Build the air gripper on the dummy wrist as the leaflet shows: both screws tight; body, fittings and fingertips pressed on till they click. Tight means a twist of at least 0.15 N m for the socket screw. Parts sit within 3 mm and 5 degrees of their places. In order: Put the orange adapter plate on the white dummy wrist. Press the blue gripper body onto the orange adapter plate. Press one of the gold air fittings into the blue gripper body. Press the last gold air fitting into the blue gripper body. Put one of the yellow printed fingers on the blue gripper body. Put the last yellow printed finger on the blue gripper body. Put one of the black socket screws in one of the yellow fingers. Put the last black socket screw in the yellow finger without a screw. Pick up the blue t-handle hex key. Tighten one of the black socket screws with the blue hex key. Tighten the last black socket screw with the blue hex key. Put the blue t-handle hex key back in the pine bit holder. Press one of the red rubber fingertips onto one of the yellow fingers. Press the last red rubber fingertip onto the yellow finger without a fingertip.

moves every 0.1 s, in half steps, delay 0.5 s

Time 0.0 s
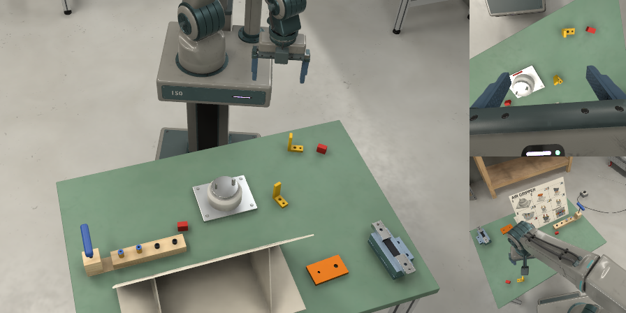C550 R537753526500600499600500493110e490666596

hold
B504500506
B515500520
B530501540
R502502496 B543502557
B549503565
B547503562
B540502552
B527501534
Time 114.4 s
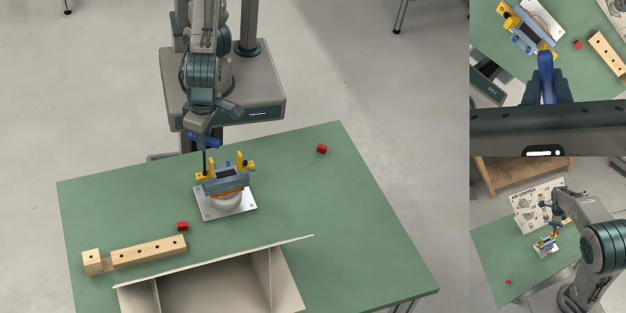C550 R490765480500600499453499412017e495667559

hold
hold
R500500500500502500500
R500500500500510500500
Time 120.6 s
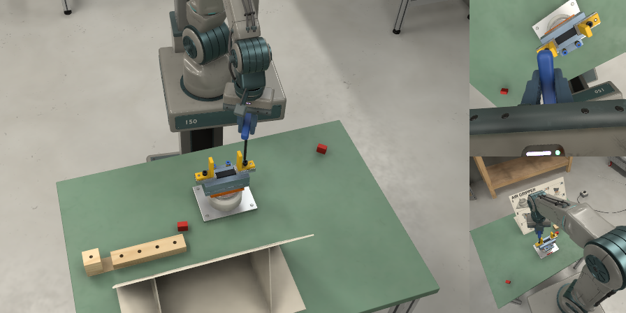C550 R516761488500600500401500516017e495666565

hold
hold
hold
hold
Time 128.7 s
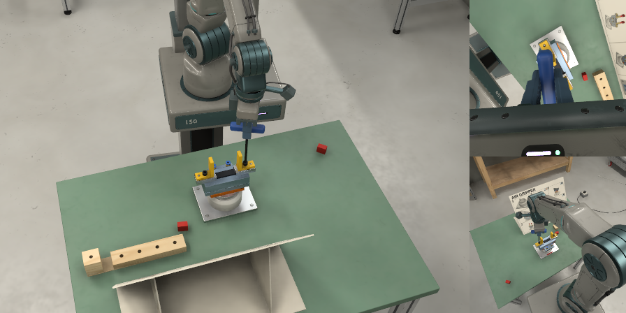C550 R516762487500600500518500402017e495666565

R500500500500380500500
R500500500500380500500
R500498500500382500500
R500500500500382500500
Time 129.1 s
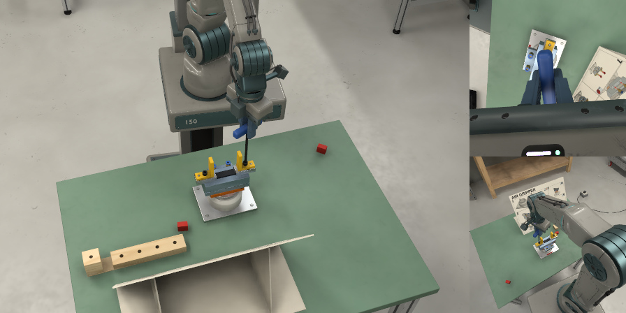C550 R516762487500600500578500438017e495666565

R500500500498382500500
R500500502500380498500
R498500500500382498500
R498500500500382500500
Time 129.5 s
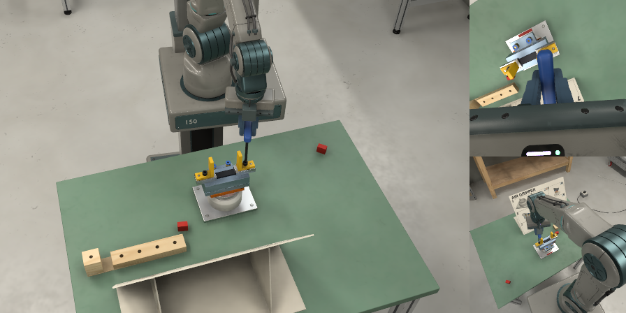C550 R516762487500600500597500525017e495666564

R500500500498382500500
R502498500498380500500
R500498500500380500500
R500500500500382500500
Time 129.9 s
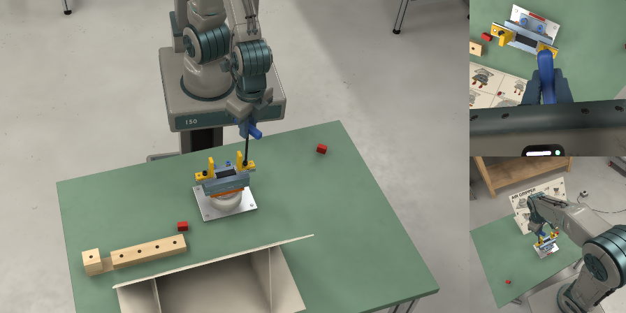C550 R516762487500600500548500588017e495666565

R500500500500382500500
R500500500500382498500
R500500500500388500500
R500502500500426500500
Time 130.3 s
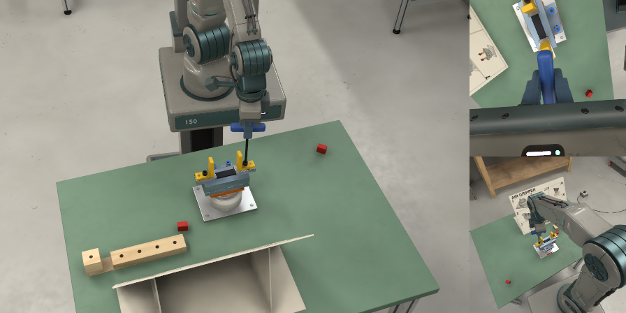C550 R517762487500600500478500598017e495666565

R500504500
R500508500
R498510500500508500500
R500508500500544500500
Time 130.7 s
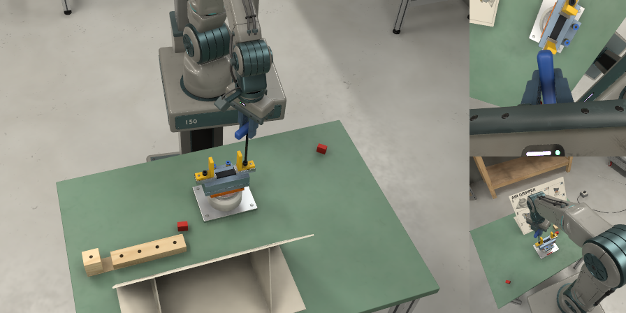C550 R516762487500600500415500552017e495666564

R500504500500586500500
R500502500500614500500
R500502500500620500500
R500502500500620500500
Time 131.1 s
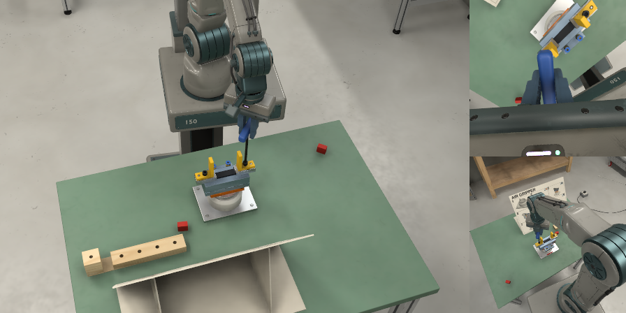C550 R516764487499600500410500543017e495666564

R500502500500620500500
R500502500500620500500
R500502500500620500500
R500502500500618500500
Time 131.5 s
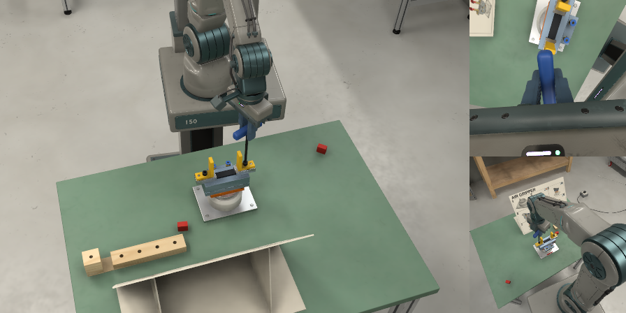C550 R516764487500600500464500593017e495666564

R500502500500618500500
R500502500500620500500
R500502500500620500500
R500502500500620500500
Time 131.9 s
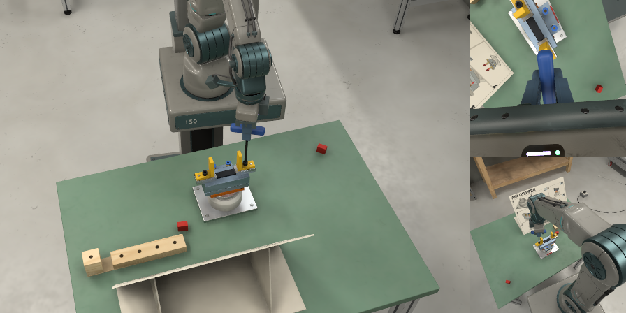C550 R516764487500600500544500590017e495666564

R500502500500620500500
R500502500500620500500
R500502500500618500500
R500502500500618500500
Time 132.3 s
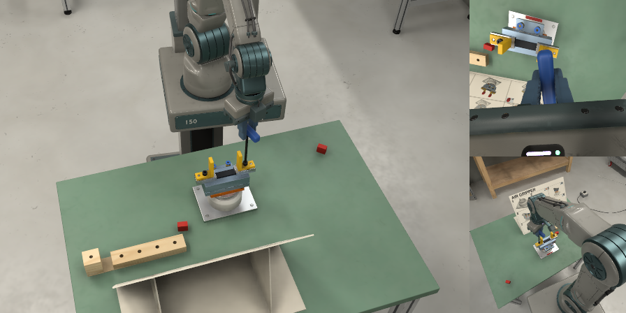C550 R516764487500600499596500530017e495666564

R500502500500618500500
R500502500500620500500
R500502500500620500500
R500502500500618500500
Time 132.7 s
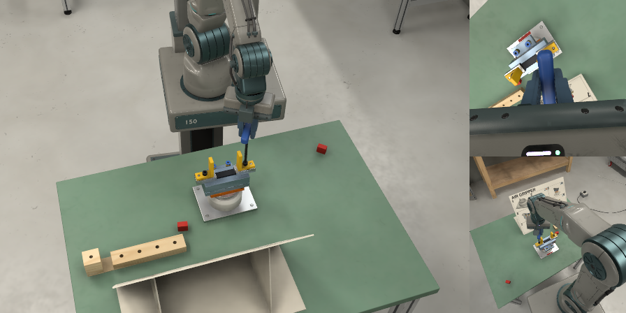C550 R516764487499600499591500459017e495666564

R500502500500618500500
R500502500500618500500
R500502500500620500500
R500502500500618500500
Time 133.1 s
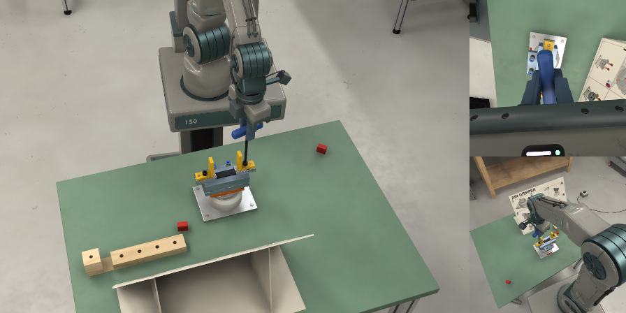C550 R516764487499600500532500405017e495666564

R500502500500610500500
R500502500500574500500
hold
hold
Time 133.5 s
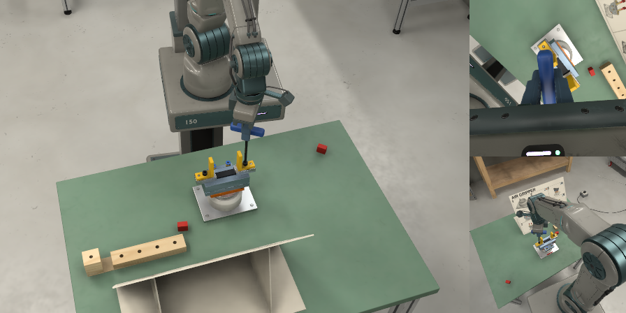C550 R516764487500600500444500417017e495666564

hold
R502494500
R502490500500492500500
R500488500500454500500
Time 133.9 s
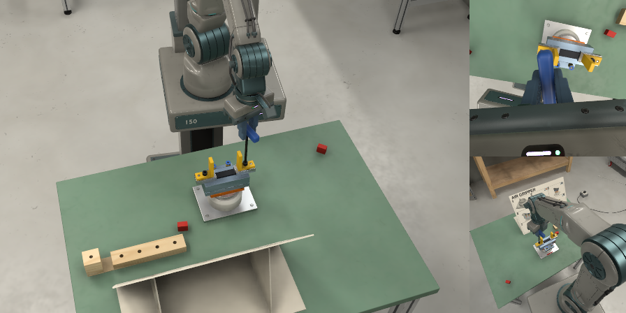C550 R516764487500600500415500448017e495666564

R500494500500412498500
R500498500500388498500
R500500500500382498500
R500500500498382500500
R500500500498382500500
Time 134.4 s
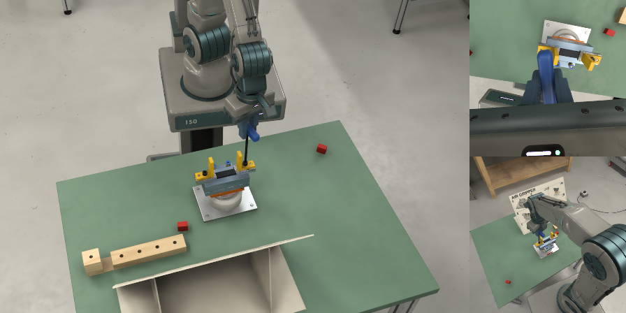C550 R516763487500600500421500439017e495666565

R500500500500382500500
R500500500500382500500
R500500500500380500500
R500498500500380500500
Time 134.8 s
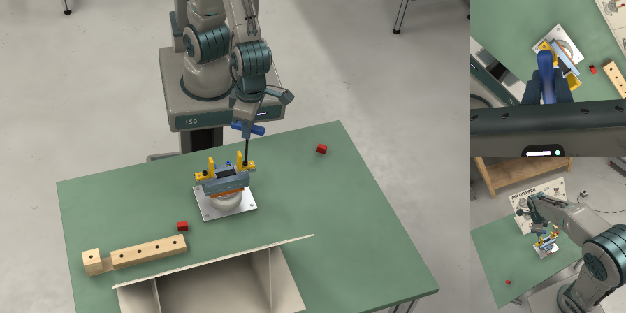C550 R517762487500600499498499400017e495666565

R498498500500382500500
R498500500500382500500
R500500500500382500500
R500500500500382500500
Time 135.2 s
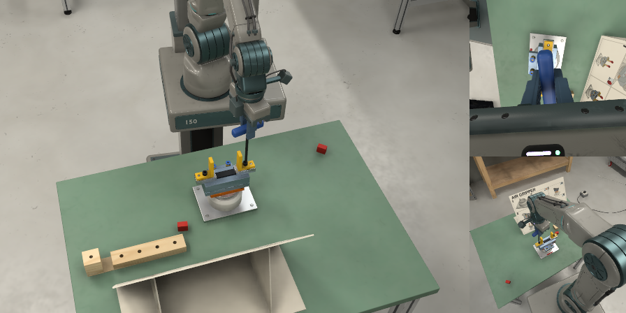C550 R517762487500600500564500424017e495666565

R500500500500382500500
R500500500500380498500
R500500500500380498500
R500500500500382500500
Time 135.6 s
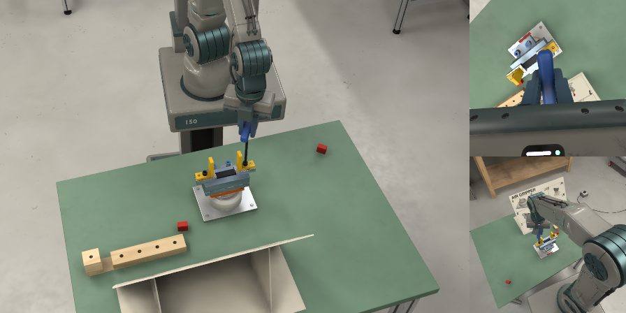C550 R516762487500600500600500495017e495666565

R500500500500382500500
R500498500500382500500
R500498500498382500500
R500500500498380500500
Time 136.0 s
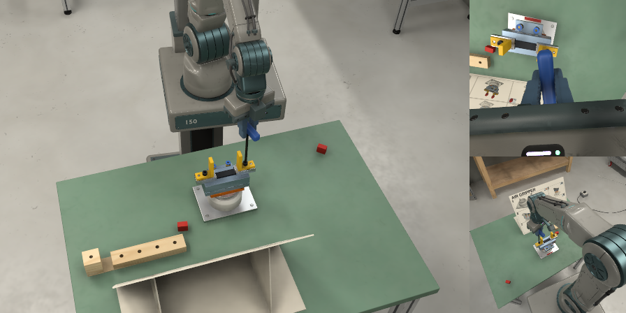C550 R517762487500600500572500570017e495666564

R500500500500380500500
R500500500500382500500
R500500500500382498500
R500500502500388498500
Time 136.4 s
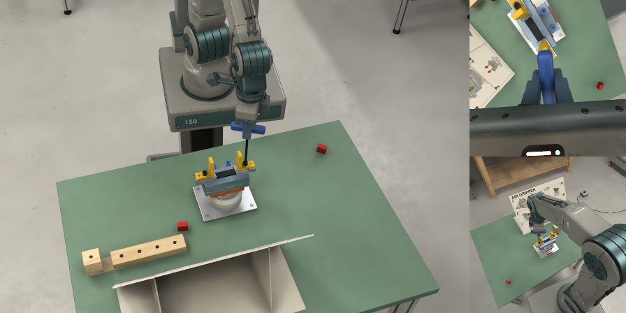C550 R517762487500600500498500600017e495666564

R500502500500426500500
R500504500
R500508500
R500510500500508500500
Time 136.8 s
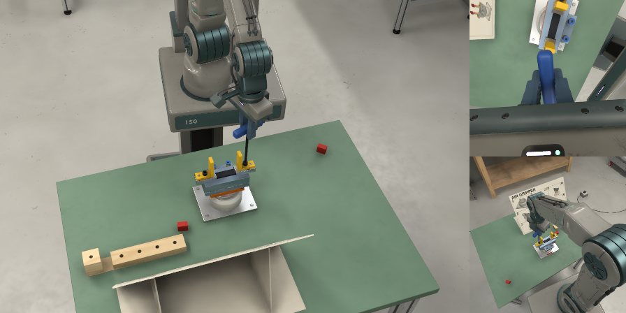C550 R517762487500600500419500559017e495666564

R500508500500544498500
R500504500500586500500
R500504500500614500500
R500504500500620500500
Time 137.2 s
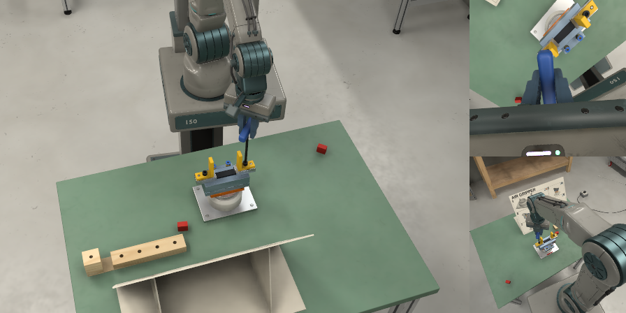C550 R516763487499600500408500539017e495666564

R500504500500620500500
R500504500500620500500
R500504500502620500500
R500504500500622500500
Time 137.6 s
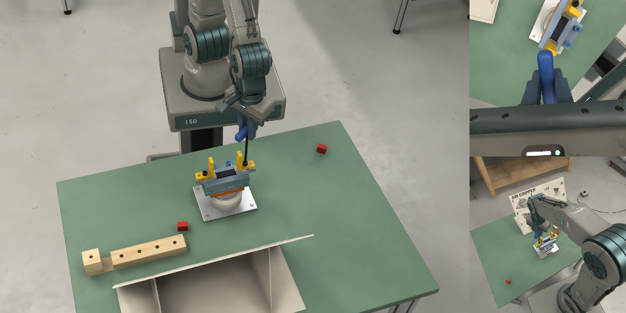C550 R516764487500600500445500584017e495666564

R500502500500622500500
R500502500500620500500
R500502500500620500500
R500502500500620500500
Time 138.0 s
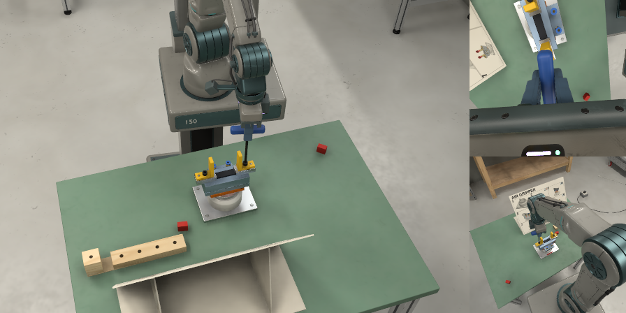C550 R516764487500600500514500599017e495666564

R500502500500620500500
R500502500500618498500
R500502500500618500500
R502502500500620500500
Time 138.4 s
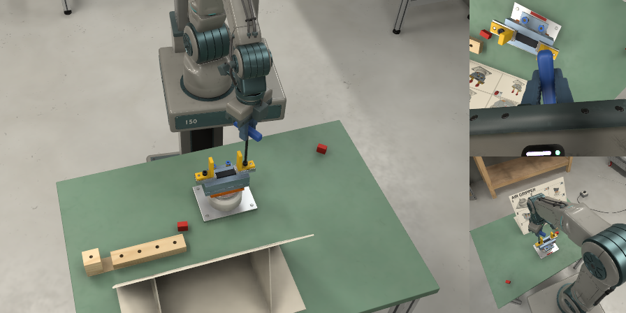C550 R516764487499600500588501548017e495666564

R502502500500620500500
R500502500500618498500
R500502500500618498500
R500502500500618500500
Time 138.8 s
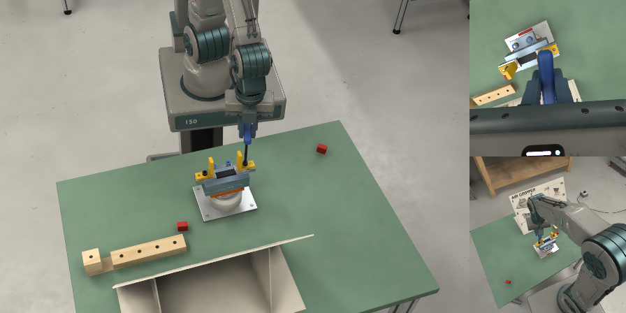C550 R516764487500600500598500479017e495666564

R502502500500620500500
R500502500500620500500
R500502500500618500500
R500502500500618500500
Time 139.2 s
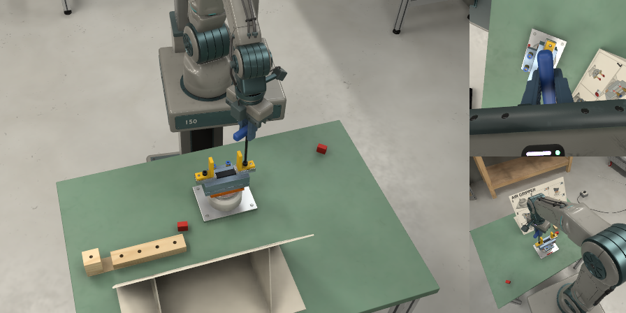C550 R516764487500600500551500414017e495666564

R500502500500618500500
R500502500500612500500
R500502500500574500500
R500502500500532500500
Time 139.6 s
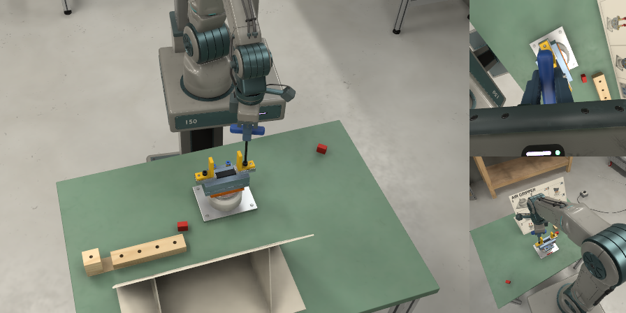C550 R516764487499600500462500407017e495666564

hold
hold
R502494500
R502490500500492500500
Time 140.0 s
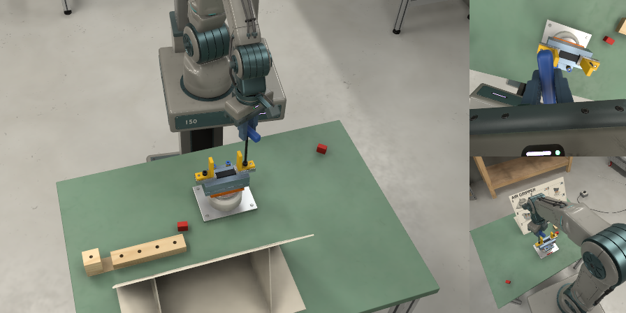C550 R516764487500600500415500448017e495666564

R500488500500454500500
R500494500500412498500
R500498498500386498500
R500500500500382498500
R500500500498382500500
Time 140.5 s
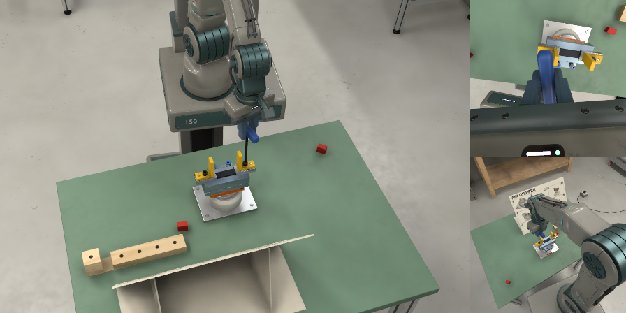C550 R516763487499600500415499448017e495666564

R498500500498382500500
R500500500500382500500
R500500500500382500500
R500500500500380500500
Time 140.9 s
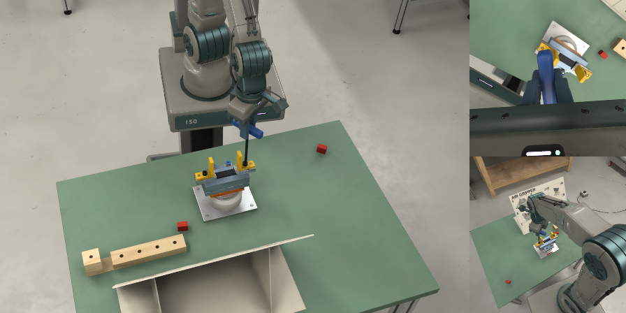C550 R517763487500600500458500409017e495666564

R500498500500380500500
R500498500500382500500
R500500500500382498500
R500500500500382498500
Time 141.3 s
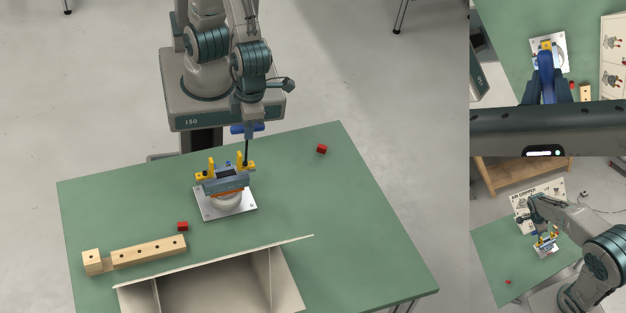C550 R517763487500600500546500411017e495666564

R500500500500382500500
R500500500500382500500
R500500500500380500500
R498500500500380500500
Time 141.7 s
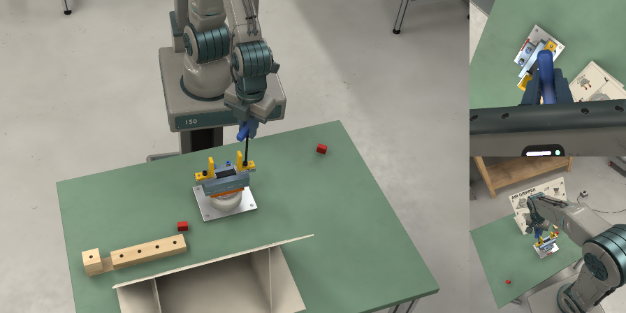C550 R517763487500600500597500474017e495666564

R498498500498382500500
R500498500498382500500
R500500500500382500500
R500500500500380500500
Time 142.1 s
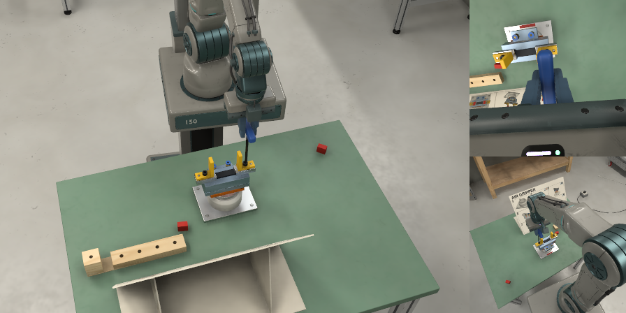C550 R517763487500600500585500553017e495666564

R500500500500382500500
R500498500500382498500
R500500500500382500500
R500500500500380500500
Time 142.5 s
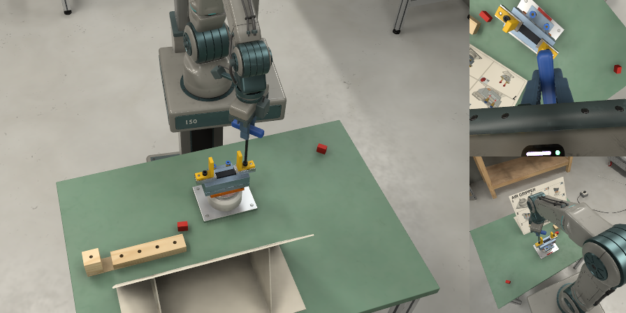C550 R516762487500600499529501596017e495666564

R500500502498388500500
R500502500500426498500
R500504500
R500508500
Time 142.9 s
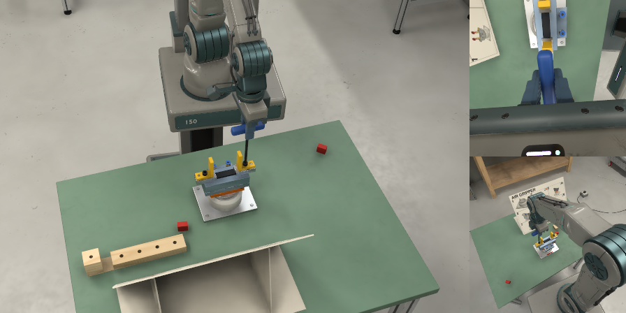C550 R517763487500600500450500587017e495666564

R500510500498508500500
R500508500500544500500
R500504500500586500500
R500504500500612500500
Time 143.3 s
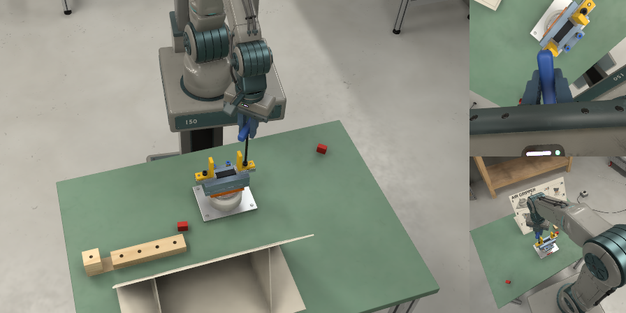C550 R517763487500600500409500540017e495666564

R500504500500620500500
R500504500500620500500
R500504500502620500500
R500504500500620500500
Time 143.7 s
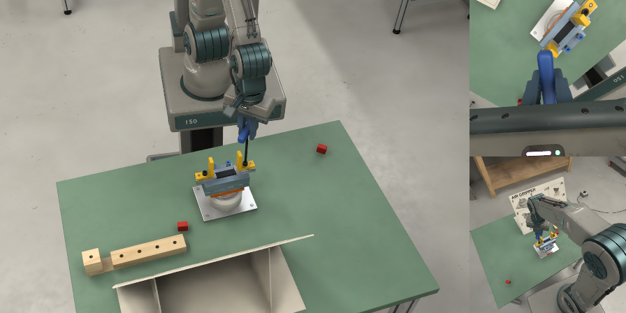C550 R516764487500600500423500564017e495666563

R500504500500620500500
R500504500500620500500
R500504500500620500500
R500502500500620500500
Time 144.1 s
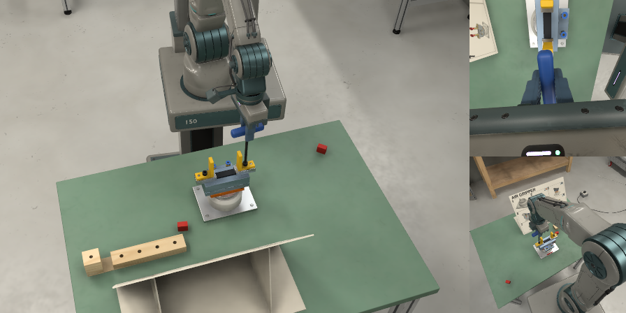C550 R516764487500600500483500599017e495666564

R500502500500620500500
R500502500500620498500
R500502500500620498500
R502502500500620500500
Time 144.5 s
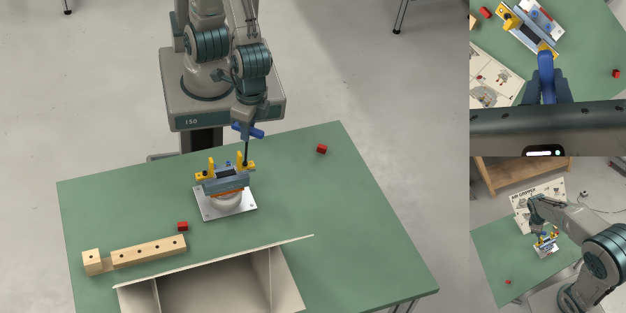C550 R516764487500600500561501579017e495666564

R502502500500620500500
R502502500500618500500
R500502500500618498500
R500502500500618498500
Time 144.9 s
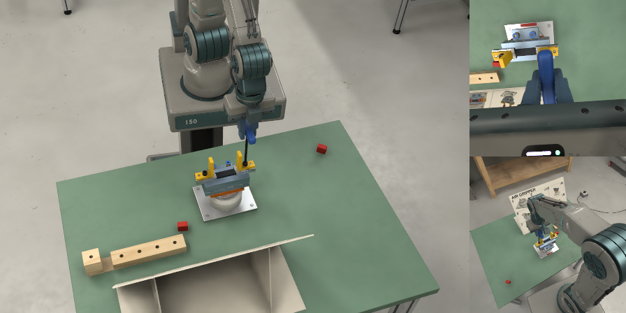C550 R516764487500600500600500509017e495666564

R500502500500620498500
R502502500500618500500
R502502500500618500500
R502502500500618500500
